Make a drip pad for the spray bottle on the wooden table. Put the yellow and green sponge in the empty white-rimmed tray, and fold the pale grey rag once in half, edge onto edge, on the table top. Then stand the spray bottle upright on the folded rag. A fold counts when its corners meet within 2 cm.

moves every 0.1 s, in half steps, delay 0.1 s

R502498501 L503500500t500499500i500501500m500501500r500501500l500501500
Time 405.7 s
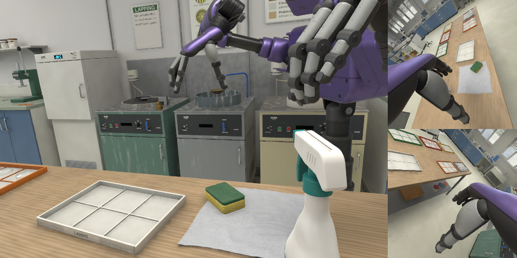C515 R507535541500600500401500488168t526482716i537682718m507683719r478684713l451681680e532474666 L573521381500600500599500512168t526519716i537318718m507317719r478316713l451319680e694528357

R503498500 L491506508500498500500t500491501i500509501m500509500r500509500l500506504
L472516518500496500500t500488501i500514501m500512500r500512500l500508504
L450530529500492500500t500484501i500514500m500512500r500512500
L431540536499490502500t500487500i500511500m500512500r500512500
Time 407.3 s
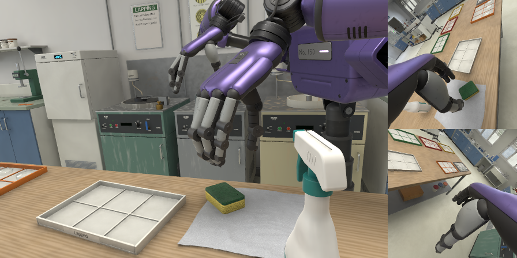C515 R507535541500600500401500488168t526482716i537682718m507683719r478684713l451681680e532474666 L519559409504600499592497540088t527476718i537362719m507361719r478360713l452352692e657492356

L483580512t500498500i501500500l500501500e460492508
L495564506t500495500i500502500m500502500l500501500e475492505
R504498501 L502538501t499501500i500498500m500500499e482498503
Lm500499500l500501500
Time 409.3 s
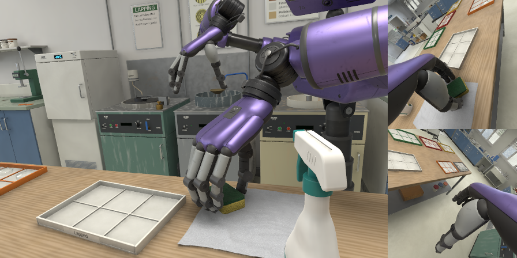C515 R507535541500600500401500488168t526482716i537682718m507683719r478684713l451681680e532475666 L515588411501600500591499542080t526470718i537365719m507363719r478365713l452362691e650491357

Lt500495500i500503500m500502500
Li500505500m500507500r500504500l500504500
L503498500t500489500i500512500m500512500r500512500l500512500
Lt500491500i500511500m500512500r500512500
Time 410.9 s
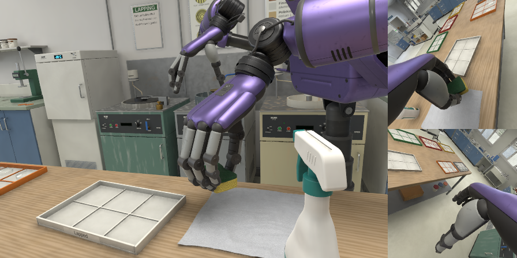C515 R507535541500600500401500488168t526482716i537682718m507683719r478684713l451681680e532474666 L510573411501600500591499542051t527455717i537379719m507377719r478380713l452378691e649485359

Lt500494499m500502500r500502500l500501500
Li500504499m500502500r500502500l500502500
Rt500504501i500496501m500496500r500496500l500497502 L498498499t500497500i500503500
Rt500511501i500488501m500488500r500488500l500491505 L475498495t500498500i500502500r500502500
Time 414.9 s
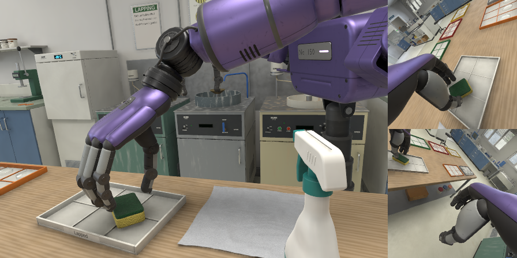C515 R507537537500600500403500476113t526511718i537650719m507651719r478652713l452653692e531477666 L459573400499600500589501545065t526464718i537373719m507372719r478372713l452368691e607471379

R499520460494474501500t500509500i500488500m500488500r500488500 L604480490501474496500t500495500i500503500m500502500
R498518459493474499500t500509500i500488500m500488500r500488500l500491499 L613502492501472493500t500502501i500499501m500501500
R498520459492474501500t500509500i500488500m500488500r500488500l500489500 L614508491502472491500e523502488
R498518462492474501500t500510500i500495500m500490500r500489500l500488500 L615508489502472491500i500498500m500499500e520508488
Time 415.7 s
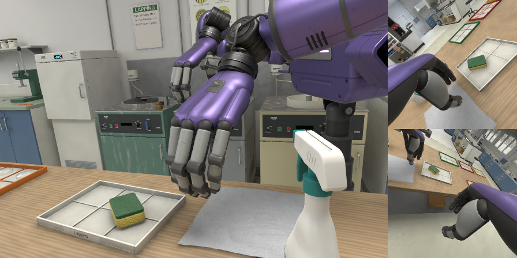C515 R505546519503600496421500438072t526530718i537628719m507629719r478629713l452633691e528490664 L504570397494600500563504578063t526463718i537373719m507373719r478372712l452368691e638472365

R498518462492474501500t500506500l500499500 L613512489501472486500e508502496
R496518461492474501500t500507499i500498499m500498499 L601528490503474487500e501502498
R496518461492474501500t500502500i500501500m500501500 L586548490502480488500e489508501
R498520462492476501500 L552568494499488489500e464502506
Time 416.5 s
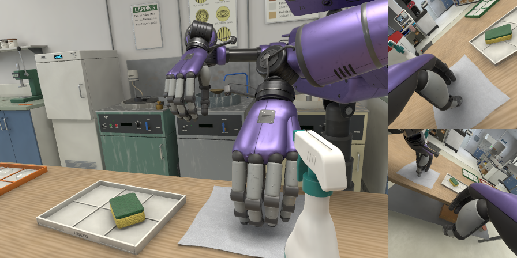C515 R503555503507599492450497413064t526537718i537627719m507627720r478628713l452632691e526503658 L531589395499600500543501591064t526463718i537373719m507373719r478372713l452368691e648482360

R505496497496500502500
Lt500502500
R500500500 L506510499
Lt500502500
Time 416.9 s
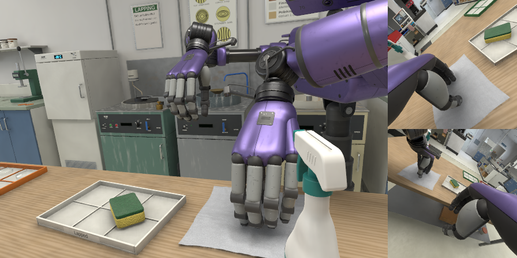C515 R503555502506599490451494413064t526537718i537627719m507627720r478628713l452632691e526505658 L531589395500600500543500590063t526462717i537373719m507373719r478372713l452368691e647482360

hold
hold
Lt500503501
hold
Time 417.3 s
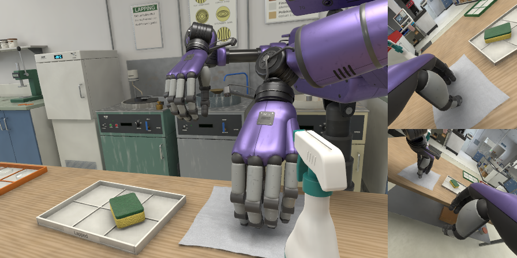C515 R504555502506599490451494413064t526537718i537627719m507627720r478628713l452632691e526505658 L531589395500600500543500590063t526462717i537373719m507373719r478372712l452368691e647482360

hold
L511510509500506500500i500500501
L517510520498512499500t499504501m500499501
R504498498 L521510525498516499500
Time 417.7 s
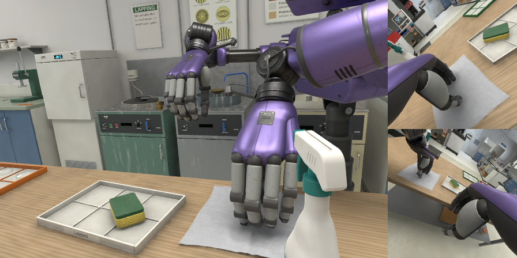C515 R504555502506599490451494413064t526537718i537627719m507627720r478628713l452632691e526505658 L531589396499600500545500589064t527462718i537371720m507373719r478372713l452368691e648482360

R504498495 L521512528500518500500
R508504478e499508473 L521512528500518500500t499506500m500501499
R514510455e500506453 L522512526501518498500i500501499
R520516431 L522510526501518498500t499509500e492504501
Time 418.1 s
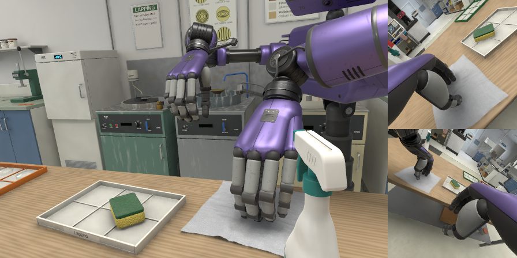C515 R505556497507599490451495413064t526537718i537627719m507627720r478628713l452632691e526505654 L535589402499600500558501582063t526462717i537372720m507373719r478372713l452368691e653485358

R523518415 L522510526501518498500t499507501i500502499e492506501
R528524409 L523510529501518498500
R527522408 L521510528500518500500t500505501r500503500l500503500
R528520409e513512412 L521510528500518500500t500499500i500502500m500501500r500506500l500506500
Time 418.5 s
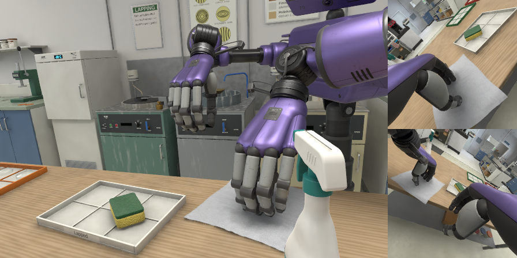C515 R509560481508599492451497413064t526537718i537627719m507627720r478628713l452632691e526505640 L537589407500600500567500574063t526462717i537373719m507373719r478372712l452368691e656488357

R528520409e517488420 L521510528500518500500t501494500i500504500m500502500
R527520408e520488423 L521510525500516500500
R526520410e522510420 L519506524500514500500i500504500m500502500r500502500l500502500
R526522410e526524415 L514486514503508500500i500503500m500503500r500503500l500503500
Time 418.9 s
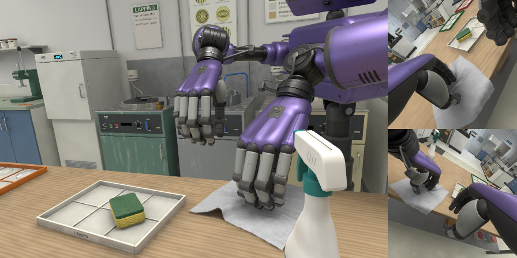C515 R515565461508599493452498413064t526537718i537627719m507627720r478628713l452632691e531502620 L540589412500600499576501565050t527452716i537376719m507375719r478378712l451374691e660492356

R526522410e529526418 L510466500503504500500t500505501r500503500l500504500
R527520411e533528416 L521456471t499509501i500496501m500497501r500493500l500493500
R528520416e534530424 L538466448501502498500i500495500
R522526423493502505500e534532434 L544482438m500496500
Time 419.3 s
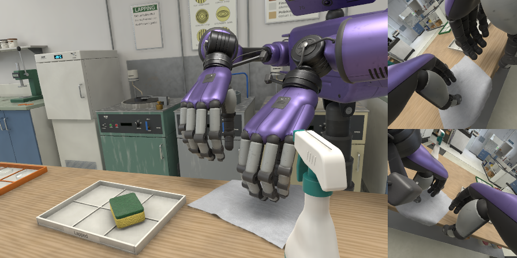C515 R519570442508599493452498412064t526537718i537627719m507627720r478628713l452632691e538503600 L544583410500600499578501563058t526460717i537376720m507376719r478376713l451373691e667498355

R519536433 L544496438501502498500
R509538448 L539500444e546566504
R504538470 L534498453498502499500e532536506
R501532486 L525498466
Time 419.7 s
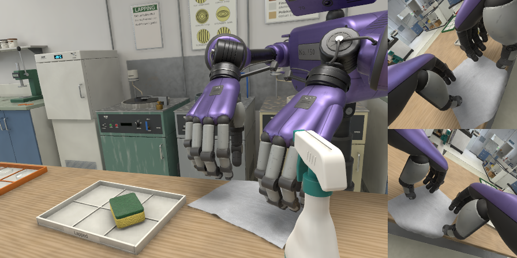C515 R522579427508599493452498412064t526537718i537627719m507627720r478628713l452632691e547509584 L553582396499600501579500561064t526463718i537373719m507373719r478372712l451369691e689529356

L511500486
hold
L503496503
hold
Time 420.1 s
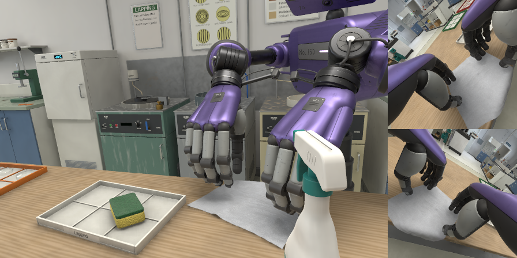C515 R522581427507599490451495413064t526537718i537627719m507627720r478628713l452632691e546510585 L554582394500600500579500561064t526463718i537373719m507373719r478372712l451369691e691531357

hold
R502500501
R500500503 L502498501
R502500504
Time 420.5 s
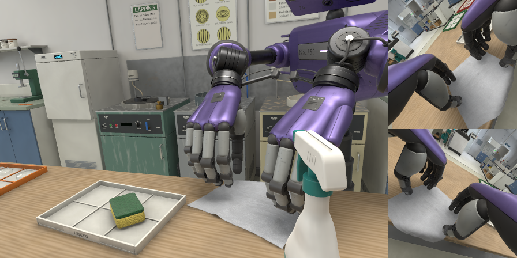C515 R522582427506599490451495413064t526537718i537627719m507627720r478628713l452632691e546510585 L554582394500600500579500561064t526463718i537373719m507373719r478372712l451369691e691530357

hold
hold
hold
R497518495498496496500 L503518497500496500500
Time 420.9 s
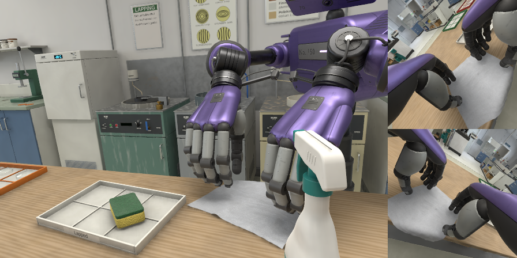C515 R522582427506599490451495413064t526537718i537627719m507627720r478628713l452632691e546511586 L554582394500600500579500561064t526463718i537373719m507373719r478372712l451369691e690530356

R490538490495494493500 L501538496500494500500
R491546492495496493500e509548489 L499546494
R500536497e505528494 L501536498
R506516502e504516495 L506516502
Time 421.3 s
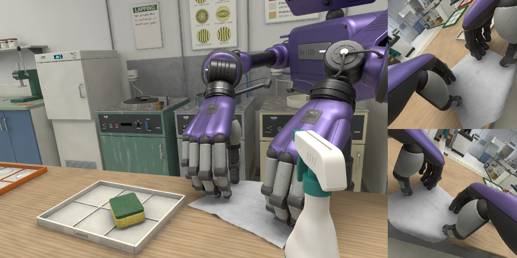C515 R520589425512599489454496411064t526537718i537627719m507627720r478628713l452632691e547516584 L553589393501600500577500563064t526464718i537373719m507373719r478372712l451368691e690530356

Lt501500500
Rm500500499
Rt500497500 Lt501502500
Rt500502501i500496500m500495500r500496500l500496500 Lt501496500i500503500m500504500r500504500l500504500
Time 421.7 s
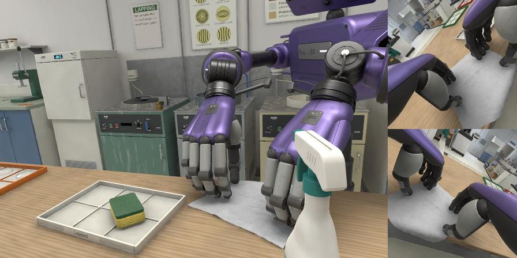C515 R520589426511599490454496411062t526539717i537627719m507627719r478628713l452632691e547515584 L553589393500600500577500563063t525462717i537373719m507373719r478372712l451368691e691530357

R507514501t500503500m500496500r500495500l500495500 L506512502l500505500
R507514504497500503500t500502501i500496500m500496500r500495500l500495500 L509512505m500504500r500504500l501505500
R507516504t500503500i500496500m500495500r500495500l500495500 L509512505t501496500i500504500m500504500r500504500l501505500
R507514504497500503500i500496500r500495500l500495500 L509512505t501497500m500504500r500504500l500505500
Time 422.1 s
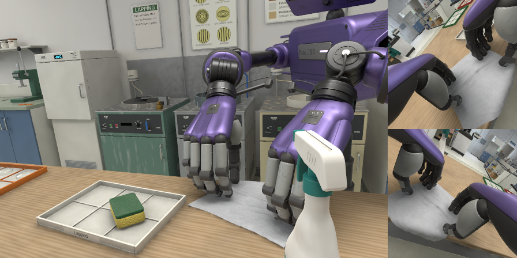C515 R521589426510599490454496411055t526542717i537622719m507623719r478623713l452627691e547515584 L554589394500600500577500563057t525459717i536374719m507377719r478376712l452374691e691531357

R508514506t501502500i500496500m500495500r500495500l500495500 L509512505t501497500i500504500m500504500r500504500l500505500
R508514506497500503500t501502501i500496500m500495500r500495500l500495500 L511512506m500504500r500504500l500505500
R506514508i500496500r500495500l500495500 L511512506t501498501i500505500m500504500r500504500l500505500
R508514506t500500501i500496500m500495500r500495500l500495500 L511512506t501499501m500504500r500504500l500505500
